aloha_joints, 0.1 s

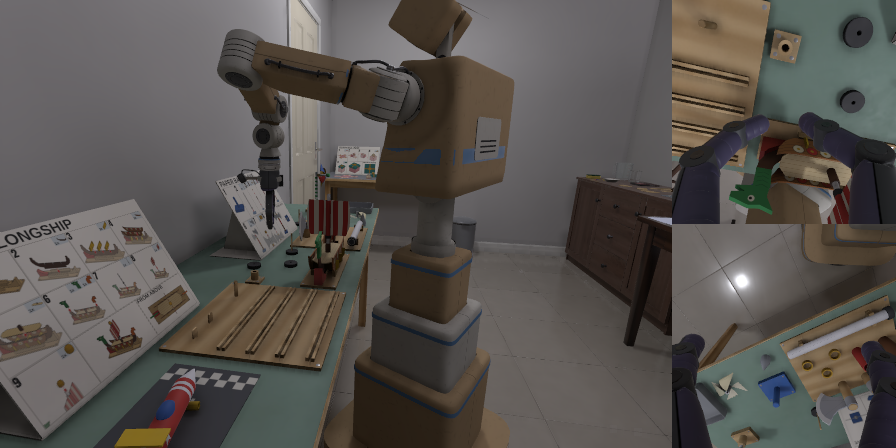R joints 144 52 -131 127 -75 26 67, 308 -352 314, 0 0 -100, 0 100 0, 126, tips 0 -74 146, 0 74 147. L joints 111 44 -125 115 -65 4 -68, 352 314 172, 1 1 -100, 70 -71 0, 24, tips 0 20 146, 0 -20 146. Torso joints 533. Base. Camera -406 967 423, 61 -76 -25, -78 -63 2
[1.930, 0.766, -2.181, 2.007, -1.138, 0.063, -1.182, 0.19, 0.000, 0.020, 0.146, 0.000, -0.020, 0.146, 2.522, 0.907, -2.286, 2.218, -1.311, 0.462, 1.172, 1.00, 0.000, -0.074, 0.146, 0.000, 0.074, 0.147, 0.533, 0.000, 0.000, 0.000]

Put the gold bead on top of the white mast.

[1.931, 0.769, -2.182, 2.010, -1.139, 0.061, -1.181, 0.19, 0.000, 0.020, 0.146, 0.000, -0.020, 0.146, 2.524, 0.907, -2.285, 2.222, -1.312, 0.462, 1.177, 1.00, 0.000, -0.074, 0.146, 0.000, 0.074, 0.147, 0.533, -0.004, 0.004, 0.035]
